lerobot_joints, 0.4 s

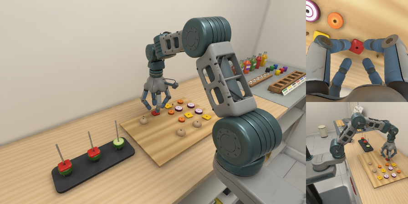R joints 8 3 35 83 0 62 -75, 666 -109 61, 0 0 -100, 44 90 0, 43, tips 0 -31 158, 32 0 157, 0 31 158, -31 0 158. Torso joints 581. Base. Camera 115 343 516, 67 -53 -52, -62 -78 -1
{"j1.pos": 7.9, "j2.pos": 3.4, "j3.pos": 35.2, "j4.pos": 82.9, "j5.pos": -0.5, "j6.pos": 61.9, "j7.pos": -74.7, "grip.pos": 27, "thumb_x.pos": 0.0, "thumb_y.pos": -30.6, "thumb_z.pos": 157.6, "index_x.pos": 31.5, "index_y.pos": 0.0, "index_z.pos": 156.9, "middle_x.pos": 0.0, "middle_y.pos": 31.1, "middle_z.pos": 157.8, "ring_x.pos": -30.8, "ring_y.pos": 0.0, "ring_z.pos": 157.6, "t1.pos": 581.0, "forward.pos": 0.0, "left.pos": 0.0, "turn_left.pos": 0.0}

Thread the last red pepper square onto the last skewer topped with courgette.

{"j1.pos": 8.1, "j2.pos": 3.0, "j3.pos": 35.8, "j4.pos": 83.5, "j5.pos": -0.4, "j6.pos": 60.6, "j7.pos": -76.7, "grip.pos": 27, "thumb_x.pos": 0.0, "thumb_y.pos": -30.6, "thumb_z.pos": 157.6, "index_x.pos": 31.0, "index_y.pos": 0.0, "index_z.pos": 156.9, "middle_x.pos": 0.0, "middle_y.pos": 31.0, "middle_z.pos": 157.8, "ring_x.pos": -30.7, "ring_y.pos": 0.0, "ring_z.pos": 157.6, "t1.pos": 581.0, "forward.pos": 0.0, "left.pos": 0.0, "turn_left.pos": 0.0}
